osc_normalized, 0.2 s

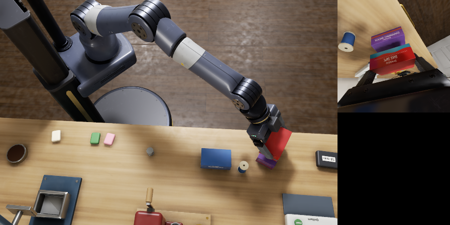R 242 -763 104, 18 -57 -80, 96 29 1, 98. Camera -167 -838 934, 24 40 -88, 77 -64 -8

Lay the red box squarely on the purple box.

[0.000, -0.027, -0.095, 0.000, 0.000, 0.000, -0.72]
